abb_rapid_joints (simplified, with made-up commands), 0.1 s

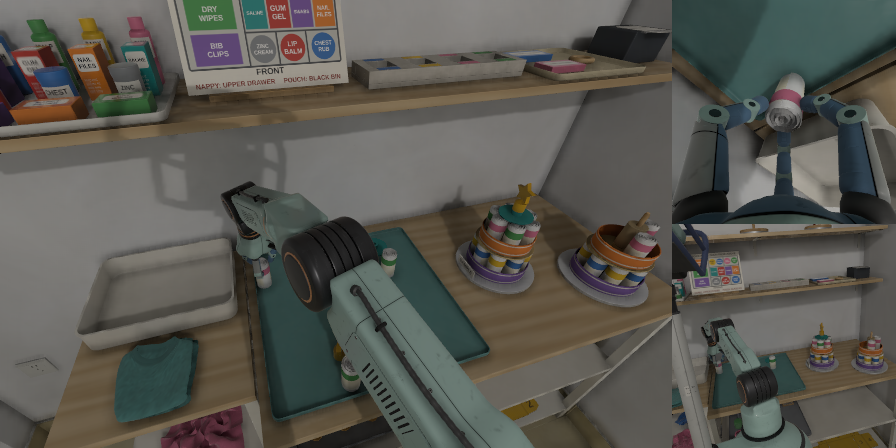R joints -13 59 46 -8 58 -89, 703 145 91, 20 -5 -98, -27 96 -10, 42, tips 0 -29 147, 25 15 146, -26 15 147. Torso joints 287. Base. Camera 52 178 729, 72 -29 -63, -37 -93 0
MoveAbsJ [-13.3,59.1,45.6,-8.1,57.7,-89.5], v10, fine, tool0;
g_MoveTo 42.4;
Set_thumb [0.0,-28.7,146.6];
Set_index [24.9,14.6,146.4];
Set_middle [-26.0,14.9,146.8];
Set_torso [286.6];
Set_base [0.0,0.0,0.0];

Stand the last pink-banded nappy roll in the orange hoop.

MoveAbsJ [-12.8,55.4,50.5,-8.7,56.8,-86.5], v200, fine, tool0;
g_MoveTo 24.6;
Set_thumb [0.0,-19.1,143.1];
Set_index [14.4,8.0,141.9];
Set_middle [-13.8,8.4,142.3];
Set_base [-0.1,-0.1,0.0];
